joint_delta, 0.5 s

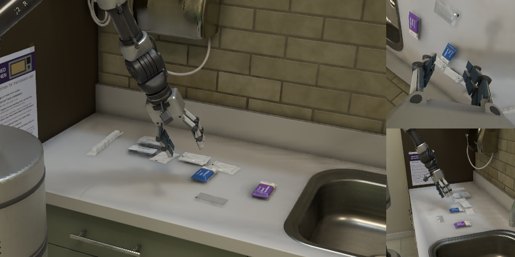R joints 73 47 104 -80 6 36, 180 -572 110, 3 -47 -88, 51 77 -39, 76. Torso joints 211. Camera -1269 42 768, 85 -37 -36, -38 -92 5

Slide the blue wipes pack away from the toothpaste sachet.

R586568431491312585493
